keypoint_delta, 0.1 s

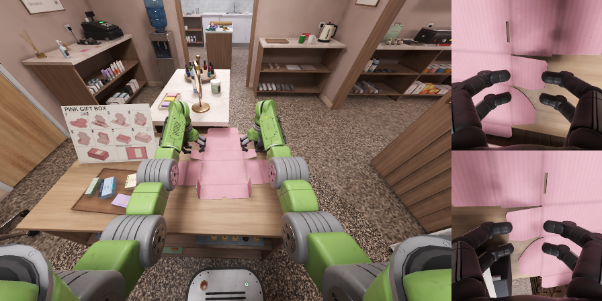R 140 602 570, -13 99 0, -99 -13 -3, 40, tips 18 -26 129, 18 30 130, -18 30 130, -18 -28 130. L -166 602 563, 14 99 0, -99 14 -3, 40, tips 18 27 129, 18 -30 131, -18 -30 131, -18 27 130. Base. Camera 653, 0 73 68, 100 0 0

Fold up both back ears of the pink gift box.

R513527500505502500496500500t500496501i500500500m500500500r500498500 L487528498496501500505500501t500503501i500501500m500500500r500502501
